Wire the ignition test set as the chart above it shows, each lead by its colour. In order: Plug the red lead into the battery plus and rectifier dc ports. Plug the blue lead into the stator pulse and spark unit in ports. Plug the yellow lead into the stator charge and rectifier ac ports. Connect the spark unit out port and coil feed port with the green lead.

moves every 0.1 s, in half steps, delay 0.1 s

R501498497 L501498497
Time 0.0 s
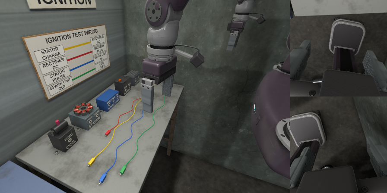C532 R616552455500600500558500582094e623450402 L511564342500600500558500581094e545453313

R492500493 L498500497
R479504487 L493500492
R459510478 L487502486
R437516467 L481504483
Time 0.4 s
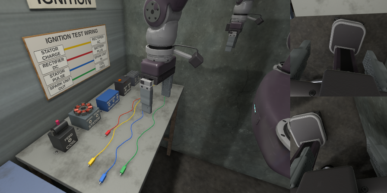C532 R613553454500600500558500582094e622450401 L510564342500600500558500581094e544454313

R419522460 L472504479
R412524456 L464506475
R409526456 L460508470
R409524456 L459508469
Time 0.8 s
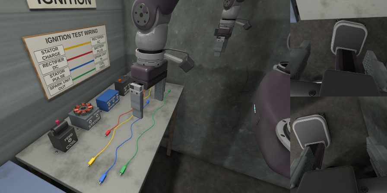C532 R593559445501600500558499582094e613451400 L502566337500600500558500581094e539455311

R409524456 L459506469
R409526456 L461506469
R412524456499502503500 L467506475
R417522461 L472506479
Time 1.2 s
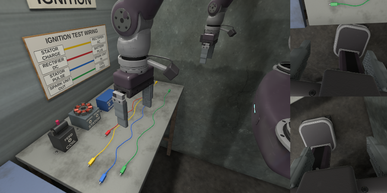C532 R574565435501600500558499581094e602454399 L494568331500600500558500581094e534458309

R432518468 L479502484500500500500
R452514477 L487500489
R473508486 L494500494
R492502493501500502500
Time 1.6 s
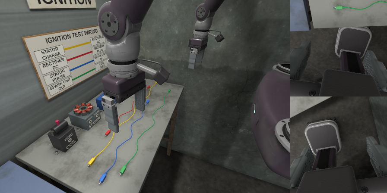C532 R563568430501600500558500581094e595457399 L490568329500600500558500581094e531459308

hold
hold
hold
hold
hold
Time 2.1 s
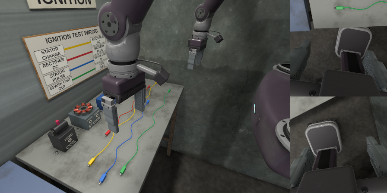C532 R563568430500600500558500581094e595457398 L490568329500600500558500581094e531459308

R502496499 L503496498
hold
hold
hold
hold
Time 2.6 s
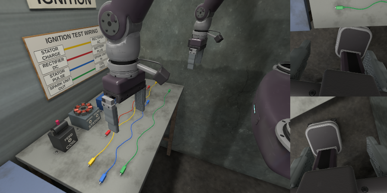C532 R563568430500600500558500581094e595457398 L490568328500600500558500581094e532459308

B503498502
B510492506
B519484512
B528476518
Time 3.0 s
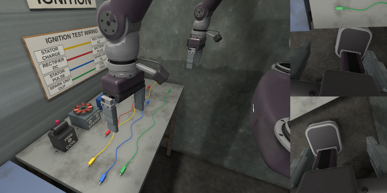C532 R561567431500600501557499582094e594457400 L489568329500600501557499582094e531459310

L499500510 B536469523
R500504509 B543464526
B548460529
B550459531
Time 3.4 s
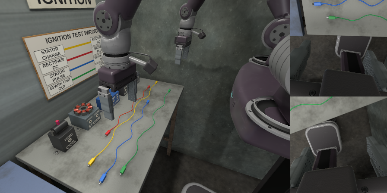C532 R547568449500600500552500586094e584457418 L483568342500600500552500586094e527459323

B550459532
B548460530
B545463528
B539468524
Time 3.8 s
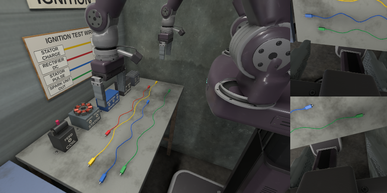C532 R526568472500600500543500591094e563457446 L473568358500600500543500591094e517459346

B531474520
B523481514
B513489508
hold
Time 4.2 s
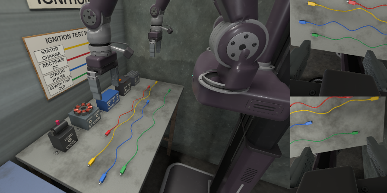C532 R515568481500600500538500592094e555456457 L467568365500600500538500592094e513458354

hold
hold
hold
hold
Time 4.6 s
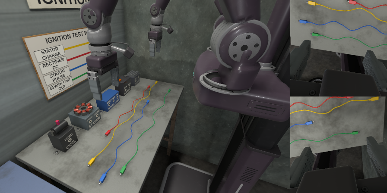C532 R516568480500600500538500592094e554457457 L468568364500600500538500592094e513459355

hold
hold
hold
hold
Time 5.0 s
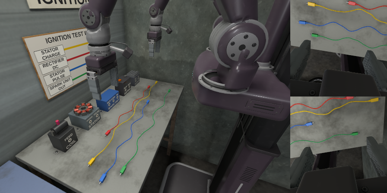C532 R515568480500600500538500592094e554457457 L468568365500600500538500592094e513459355

hold
R500502500 L500502500
R500512500e498514501 L500512500e498514501
R502526499e500528500 L502526499e500528500
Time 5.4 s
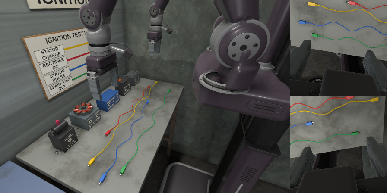C532 R515569480500600500538500592094e554458457 L468569365500600500538500592094e512460355

R504540499e498540501 L504540499e498540501
R504550499e495546504 L504550499e494546502
R502546499e497546503 L502546499e496546501
R502542499e498544501 L502542499e498544501
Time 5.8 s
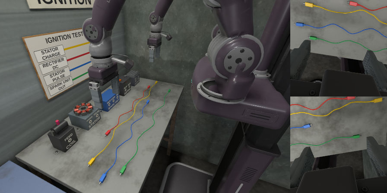C532 R516579480500600500538500592094e553467457 L468579365500600500538500592094e512469355

R502540499e500542500 L502540499e500542500
R502540499e500542500 L502540499e500542500
R502540499e500542500 L502538499e500542500
R502538499e500542500 L502538499e500542500
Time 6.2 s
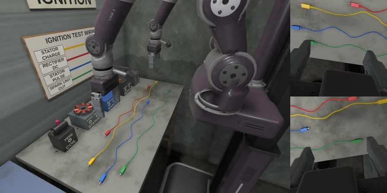C532 R516588480500600500538500592094e553476457 L468588365500600500538500592094e512478355

R502528499e505536496 L502530499e506538498
R502512499e505522496 L502514499e506522498
hold
hold
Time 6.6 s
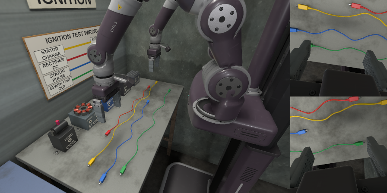C532 R516592480500600500538500592094e554481457 L468592365500600500538500592094e513483355

hold
hold
R500504500501506502500 L501502502500494500500
R499506502501512502500 L499506504501488502500
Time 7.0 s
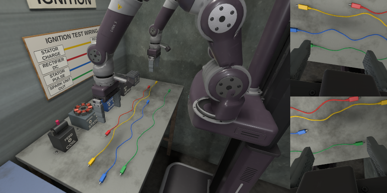C532 R515593480500600500540500592094e554481457 L468593365500600500537500593094e513483355

R497510505501522504500 L497510509501480504500
R494514506503528503500 L496514514502472506500
R492518509504534505500 L495516516502468506500
R492520509504536505497 L495518518502466506497
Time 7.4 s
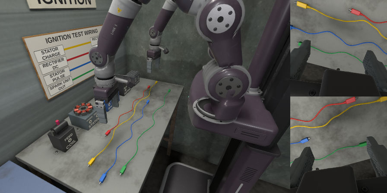C532 R514595482498600502554499584094e553482458 L467595367497600501522500598094e512484356

R493518511504536505500 L495518516500464506500
R493518511504536505497 L495518516500464506497
R493518511504536505500 L495518516500464506500
R493518511506536505496 L493518517500464506496
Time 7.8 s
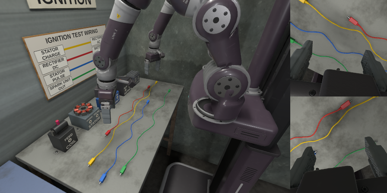C532 R512600484495600506577500564088e550486460 L465600371492600499492500600088e509487360

R492518509506536505500 L493518517500464508500
R494520508506536505495 L495518516498464507495
R495520510505536503500 L495518516498464507500
R493518511507536502493 L494518514498464507493
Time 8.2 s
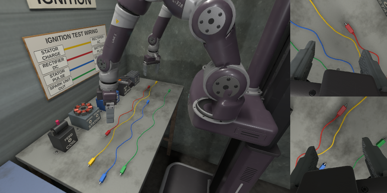C532 R510605487495599511591500540079e546489461 L463604375488599496465500594079e507491364

R493518511507536502500 L494518514498464507500
R495518510507536502493 L496518514497464505493
R495518510507536502500 L496516514497464505500
R495518510507536502492 L496516514495464506492
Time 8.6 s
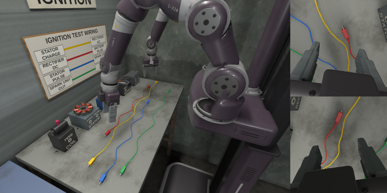C532 R509608489498599516598499518065e544492461 L462608378487599491444500583065e506494367

R497518509507538502500 L495518516495464506500
R495518510506538500490 L495518516495464506491
R495518510506536500500 L496518514495466506500
R495518510506536500492 L496518514495466506492
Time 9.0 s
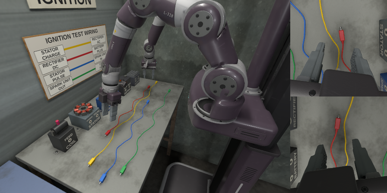C532 R507613491503598521599500487047e539498462 L460613382487598483422500563048e504500373

R496516507506534500500 L498516513497466503500
R498516507506532498497 L497514511497468503496
R497512505504524499500 L497510509497476503500
R499506502502516499500 L500508506499484502500
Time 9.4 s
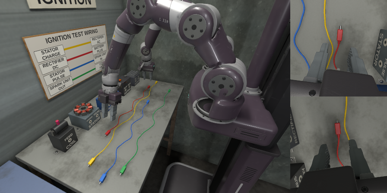C532 R506617493509597524594500465036e535503462 L459616385489597477410500544036e502505377

R502502499502508499500
R502498499 L502500499500498500500
R502498499501500502500
R500498500
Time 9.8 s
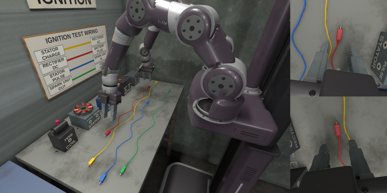C532 R506618493510597524592500461036e535503462 L459617385490597476409500540036e502506378

hold
R502500499 L501500498
R503510503 L501510496
R507524508 L497524490
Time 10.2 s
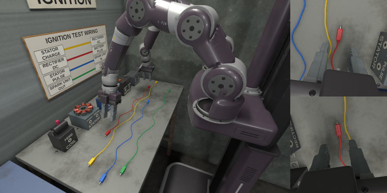C532 R506619494510597524592500461036e535504463 L459618385490597476409500541036e501507378

R509542514 L493544485500498500500
R510556518 L493558483
R507556515500500500500 L496556487
R505546509 L500546492
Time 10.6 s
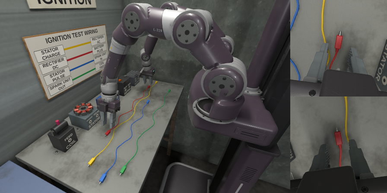C532 R507630497510597524592500461036e532513467 L457629382490597476408501540036e497515378

R503534503 L501534496501500502500
R502524499 L501524498
R501512498 L503512497
hold
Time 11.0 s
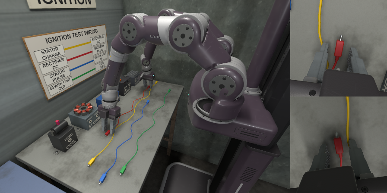C532 R508635498510597524592500461036e531517468 L457634382490597476408500540036e496519378

hold
R502500499500500500464 L500500500500500500464
hold
hold
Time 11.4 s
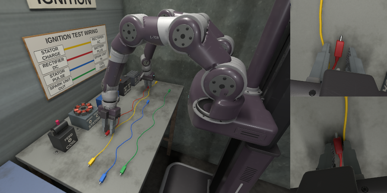C532 R508635498510597524592500461012e531518468 L457635382490597476408500540016e495520378

hold
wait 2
R498486501501494502500 L501484504501502502500
R499470502501488502500 L503466510501506502500
R500456506500482500500 L506440519501512502500
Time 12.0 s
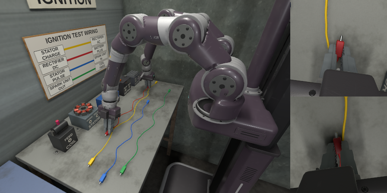C532 R507634498509597524593500464012e532515468 L457632383489597477409499541012e497517378

R502448508500474500500 L511424528501518502500
R501452510500468500500 L514422540501526502500
R501462510500466500500 L517434549502532501500
R501478510500466500500 L519456555502536501500
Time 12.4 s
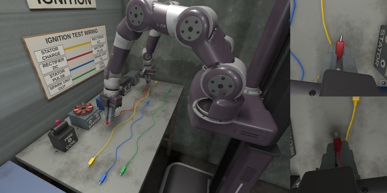C532 R507624500504597525599500484012e536507468 L459618390483596479416497555012e505505380

R500488508500466500500 L519480555502536501500
R500494508500466500500 L519494555502536501500
R500494508500466500500 L519500555502536501500
R502492508500464500500 L521502554505536503500
